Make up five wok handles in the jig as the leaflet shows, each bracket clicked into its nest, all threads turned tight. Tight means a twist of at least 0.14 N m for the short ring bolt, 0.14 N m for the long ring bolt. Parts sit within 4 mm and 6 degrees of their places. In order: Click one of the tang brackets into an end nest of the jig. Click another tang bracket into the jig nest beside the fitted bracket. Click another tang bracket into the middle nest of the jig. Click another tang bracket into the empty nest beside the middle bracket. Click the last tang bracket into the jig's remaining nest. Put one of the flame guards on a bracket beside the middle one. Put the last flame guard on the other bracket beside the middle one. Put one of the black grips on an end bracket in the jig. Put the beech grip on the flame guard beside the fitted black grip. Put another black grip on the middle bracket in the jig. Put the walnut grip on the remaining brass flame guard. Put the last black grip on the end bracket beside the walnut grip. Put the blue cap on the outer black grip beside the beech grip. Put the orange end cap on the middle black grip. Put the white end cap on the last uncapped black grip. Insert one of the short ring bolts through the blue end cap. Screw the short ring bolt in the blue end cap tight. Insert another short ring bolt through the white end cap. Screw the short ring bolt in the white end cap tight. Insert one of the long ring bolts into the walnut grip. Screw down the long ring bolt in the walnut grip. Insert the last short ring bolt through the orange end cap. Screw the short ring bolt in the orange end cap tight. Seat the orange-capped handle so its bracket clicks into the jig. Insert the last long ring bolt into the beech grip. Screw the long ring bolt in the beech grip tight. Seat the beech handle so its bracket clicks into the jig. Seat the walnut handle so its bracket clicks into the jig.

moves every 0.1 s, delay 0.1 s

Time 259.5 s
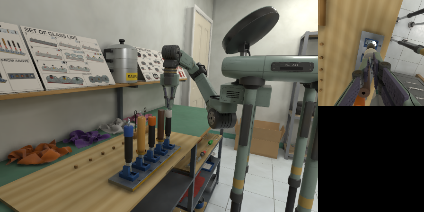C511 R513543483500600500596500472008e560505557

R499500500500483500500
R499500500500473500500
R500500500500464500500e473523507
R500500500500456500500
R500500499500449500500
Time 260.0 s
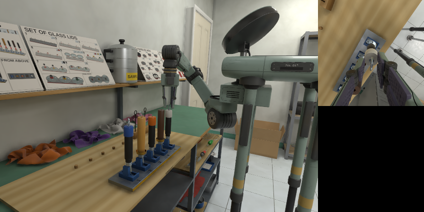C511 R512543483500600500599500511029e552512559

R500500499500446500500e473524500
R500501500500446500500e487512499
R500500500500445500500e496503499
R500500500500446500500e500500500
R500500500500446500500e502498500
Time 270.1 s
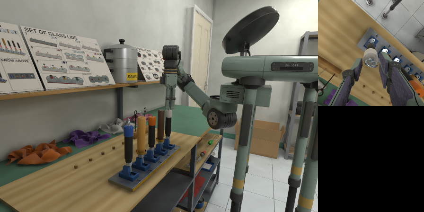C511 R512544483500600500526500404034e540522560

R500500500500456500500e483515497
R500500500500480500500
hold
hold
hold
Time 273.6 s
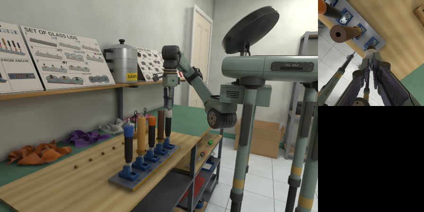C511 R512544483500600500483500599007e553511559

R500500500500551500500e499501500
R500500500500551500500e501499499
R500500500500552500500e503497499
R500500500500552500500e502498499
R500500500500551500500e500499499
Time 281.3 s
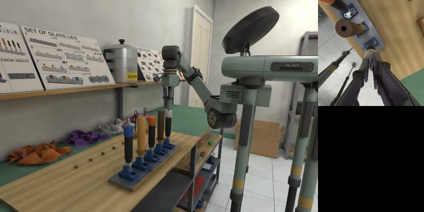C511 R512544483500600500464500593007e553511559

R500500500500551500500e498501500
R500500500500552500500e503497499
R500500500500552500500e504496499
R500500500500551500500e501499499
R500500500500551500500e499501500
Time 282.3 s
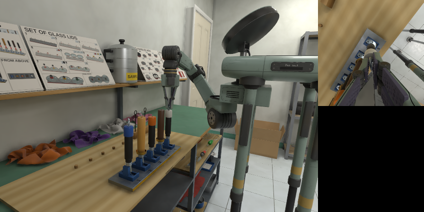C511 R513544483500600500599500490007e559505557

R499500500500520500500
hold
hold
R500500500500492500528
R500501500500483500500
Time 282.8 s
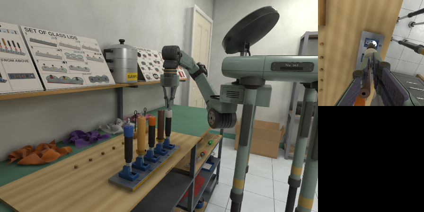C511 R512544483500600500596500473007e560504557

R500501500500473500500e479519507
R500500500500464500500
R500500500500455500500
R500500500500448500500e462533502
R500500500500446500500e471524499
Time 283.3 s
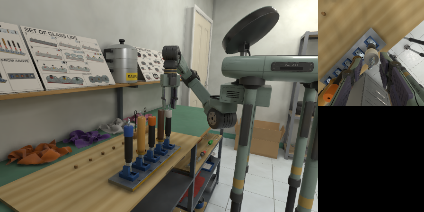C511 R513544483500600500592501538035e549515560

R499500500501446500500e488509499
R501500500501445500500e497501499
R501500500500446500500e499501500
R500500500500444500500e499501500
R500500500500445500500e499501500
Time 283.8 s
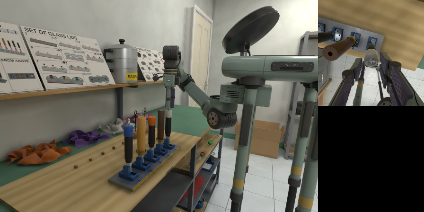C511 R512544483500600500515500599035e541522560

R500500500500444500500e503497500
R500500500500445500500e504496500
R500500500500446500500e502498500
R500500500500445500500e500500500
R500500500500445500500e499501500
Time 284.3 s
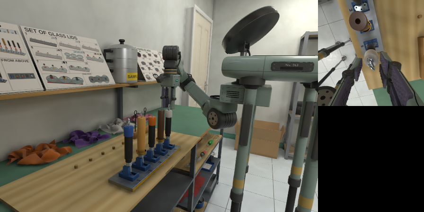C511 R512544483500600500421500562035e541521560

R500500500500446500500e499502500
R500500500500445500500e499501500
R500500500500445500500e499501500
R500500500500445500500e499501500
R500500500500446500500e499501500
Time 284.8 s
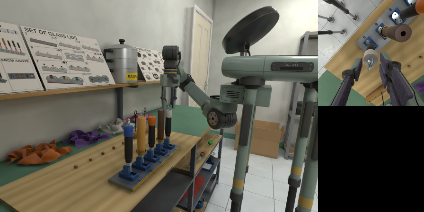C511 R512544483500600500407500463035e541522560

R500500500500445500500e499501500
R500500500500445500500e504497501
R500500500500445500500e505496501
R500500500500444500500e502498500
R500500500500444500500e499501500
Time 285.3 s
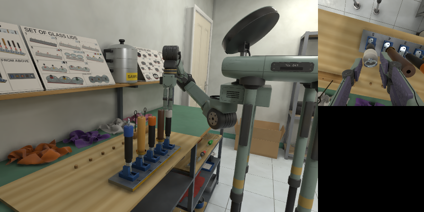C511 R513544483500600500485500401035e541521560

R500500500500445500500e499501500
R500500500500445500500e490509499
R500500500500450500500e480517497
R499500500500469500500
R500500500500488500500
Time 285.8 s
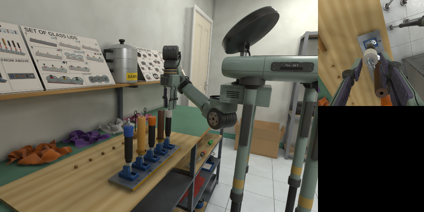C511 R512544483500600500573500432035e537525559

hold
hold
R500500500500501500474
hold
R500500500
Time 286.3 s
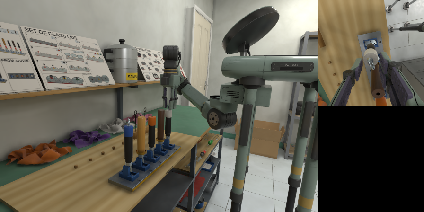C511 R513544483500600500576500435027e535527559

hold
hold
hold
hold
hold
R500500500500503500500
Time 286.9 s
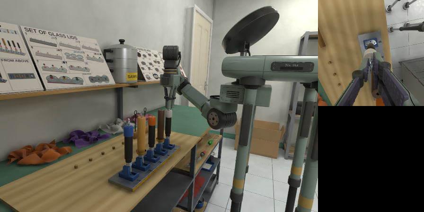C511 R513544483500600500576500435008e535527559

R500500500500522500500e517485503
R500500500500542500500
R500500500500551500500e538467502
R500500500500553500500
R500500500500553500500e526478497
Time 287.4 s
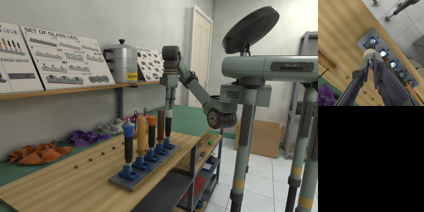C511 R512544483500600500523500403008e546517560

R500500500500553500500e511492499
R500500500500553500500e502499500
R500500500500554500500e500500501
R500500500500554500500e500501501
R500500500500552500500e500501501
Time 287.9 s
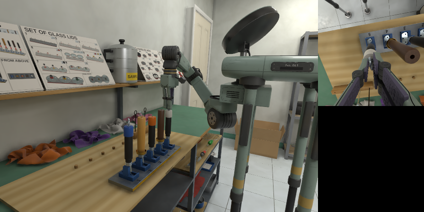C511 R512544483500600500423500437008e553511559

R500500500500552500500e500501500
R500500500500554500500e500500500
R500500500500553500500e500500500
R500501500500553500500e500500500
R500501500500552500500e500500500
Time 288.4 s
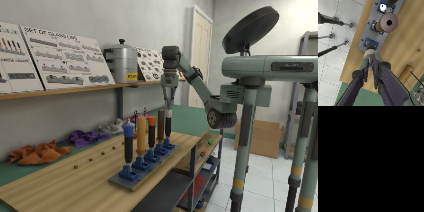C511 R513544483500600500402500521008e553511559

R500500500500552500500e500500500
R500500500500554500500e500500500
R500500500500553500500e500500500
R500500500500553500500e500500500
R500500500500554500500e500500500
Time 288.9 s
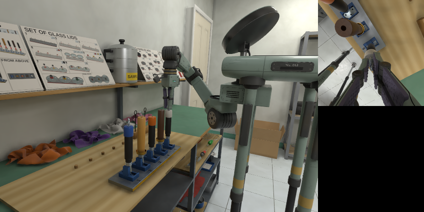C511 R513544483500600500465500594008e553511559

R500500500500553500500e499500499
R500500500501552500500e499500499
R500500500500552500500e500500499
R500500500500553500500e500500500
R500500500500553500500e500499500
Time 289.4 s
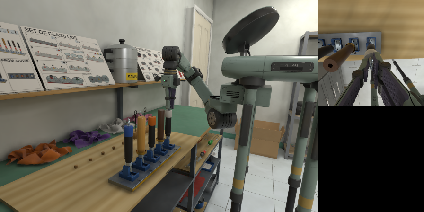C511 R513544483500600500560500580008e553511559

R500501499500552500500e499500500
R500501500500545500500e507494498
R499500500500535500500
R499500500500526500500e509492497
R499500500500519500500e498502501
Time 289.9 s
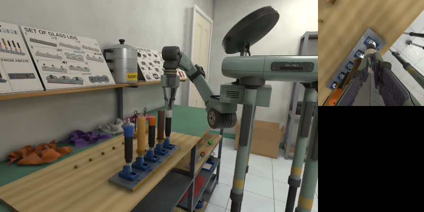C511 R513545483500600500599500510010e557508558

R499500500500510500500
hold
hold
R500500500500508500500
R500500500500515500500
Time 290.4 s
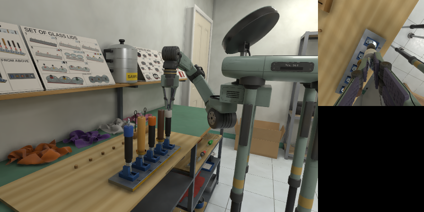C511 R512545483500600500600500497011e556508558

R500500500500511500500e506495498
hold
R500500500
hold
R501500500500500500504
R500500500500493500500
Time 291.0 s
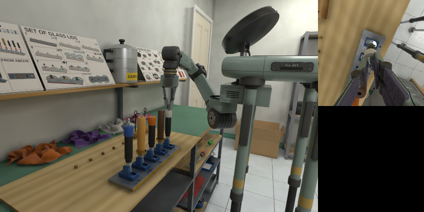C511 R512545483500600500599500485011e559506557

R500500500500484500500
R500500500500478500500
R500500500500477500500
R500500500500485500500e487511502
hold
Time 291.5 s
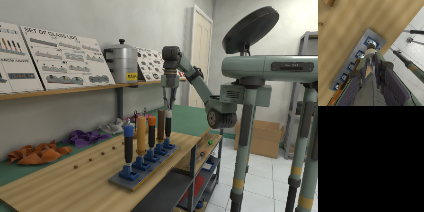C511 R512544483500600500599500514015e553511559

hold
hold
R500502500
R500504500
R500507500
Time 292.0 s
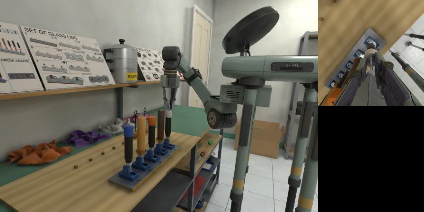C511 R512545483500600500598500519015e552512559

R500509500
R500510500
R500514500
hold
R499515501500500499500
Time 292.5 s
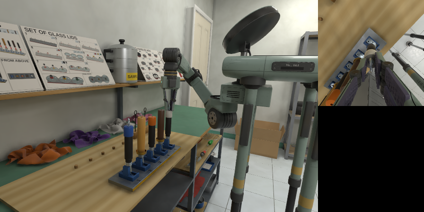C511 R513546483499600500598501519015e552513560

hold
hold
R500509500500500500509
R499504501
R499497503
R499490507
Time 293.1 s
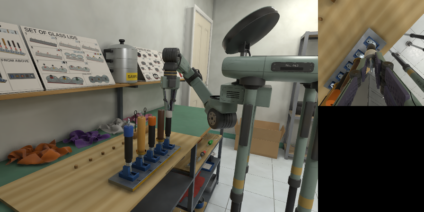C511 R512546483500600500598500519020e553513560

R496487520500500500500e505506507
R492490534499501500500e509515513
R485498543496507499500e515523519
R480504547493513499500e521524519
R477508548491516499500e531515515
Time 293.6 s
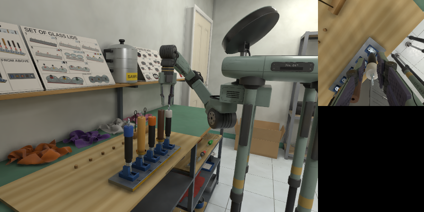C511 R509542497500600497599500514024e557519565

R475509547490517500500e530512512
R474509548489517501500
R474510548489517501500
R474510548490518502500e521509506
R475510547491518503500e520505504
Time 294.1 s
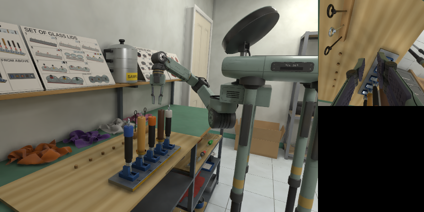C511 R496547523497597477599499483024e570529572

R476508545491517504500
R477508541492515504500
R482507531494512504500
R488504521496508503500
R493502512498505502500
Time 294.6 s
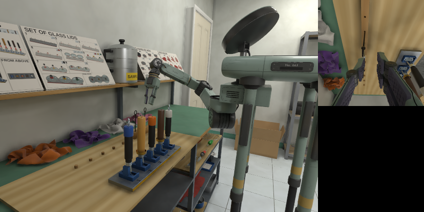C511 R484551546483592464590499456024e576534575

R496501506
R498500502
R499500501500501500500
hold
hold
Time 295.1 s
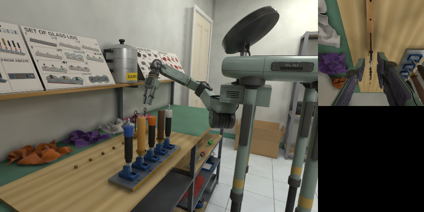C511 R482552550480591463588500452024e576536575

hold
R497511495500498500500
R495522491500497500500
R495525490
R496520492500499500500
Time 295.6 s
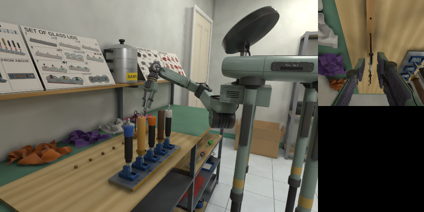C511 R480558547481591462589500454024e575538575

R498511495
hold
R500500500
hold
R500500500500500500476
hold
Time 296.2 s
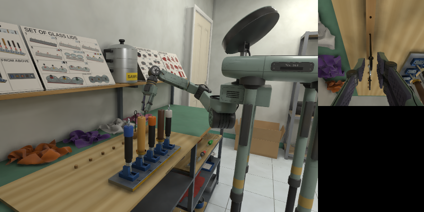C511 R480562545481591462589500454024e575540576

hold
hold
hold
hold
hold
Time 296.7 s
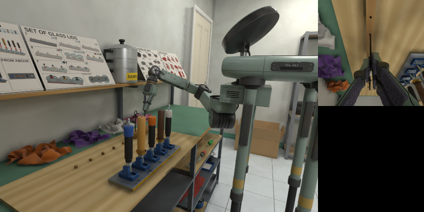C511 R480562545481591462589500454003e575540576

hold
R500497500
R500485500
R500471500500500500500
R501460498e492481494
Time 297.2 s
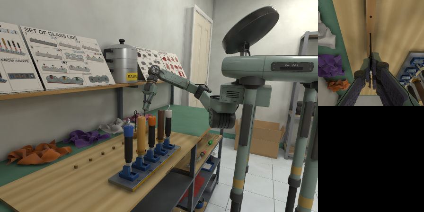C511 R480559545481591462589500454003e574539576

R501456495500499500500
R505459482500495500500
R509463468499491500500
R512468458499489500500
R514472453499487500500
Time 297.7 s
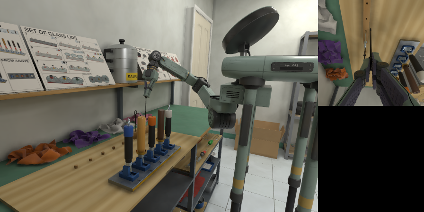C511 R482537538483591461592500461003e570527572

R515473450499486499500
R515473450498487499500
R515474451498487499500e481487489
R515474452499487500500e479486488
R514473451499486500500
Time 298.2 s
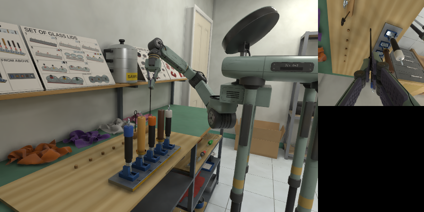C511 R490521508495590457599499487003e559517565

R515474451498486499500
R515475452498487499500
R514474451499487499500e471487477
R513475454499488499500e465492476
R513477457499489499500e471490475
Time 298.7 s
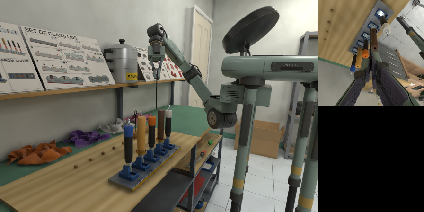C511 R497508484506589456600498509003e549509556

R510485468499491500500
R507493477499494500500
R503500489499497500500
R501503497
R500503500
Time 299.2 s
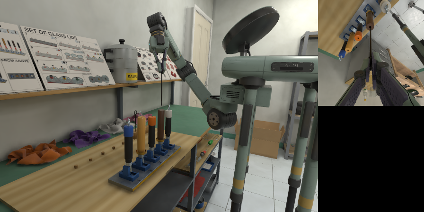C511 R502501468513589457597497524003e539505547

hold
hold
hold
R500506500
R501511500
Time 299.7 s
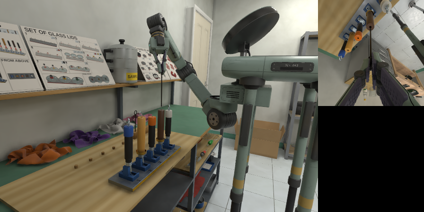C511 R502503468513589456597498524003e539506548

R501511501
R500509501
hold
hold
hold
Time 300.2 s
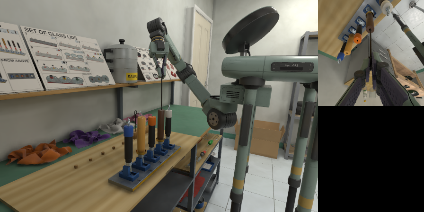C511 R502506468513589456597498524003e540508550

R501511496502500501500
R502522493504500502500
R501532495
R501538499501500500500e500517514
R500543501e499522516
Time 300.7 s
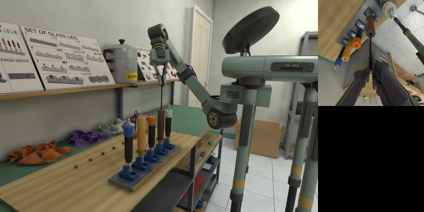C511 R503517466512591460597498524003e540509551

R500544501e500522515
R500537501e501518512
R500529500e502513509
R500520500e501509505
R500512500e500506503
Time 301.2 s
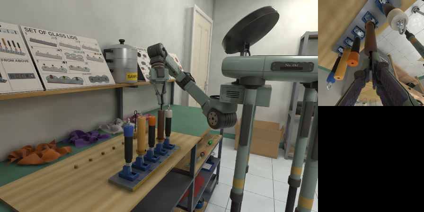C511 R503537466512591460597498524003e541520559

R500506500
hold
hold
R500501500502497501510
R500501500505492502503
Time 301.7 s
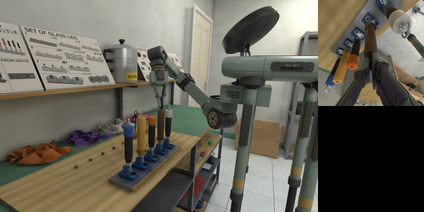C511 R503540466512591460597498525003e541521560

R500501500509485503500
R501499499511480505500
R501499499512476507500
R501499499513474509500e480491479
R501500499512473511500
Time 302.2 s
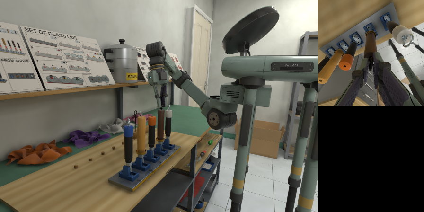C511 R503539466512598485580500560011e531516550

R501500499511474511500
R501500499508480509500
R500500499505489506500
R500500500503509503500
R500500500501530501500e515484500
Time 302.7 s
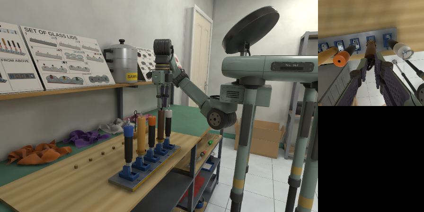C511 R503539466500600500567500574013e529512545

R500500500500539500500e509491500
R500500499500541500500e511489499
R499500500500542500500e515486499
R500499500500539500500e510491499
R500499500500525500500
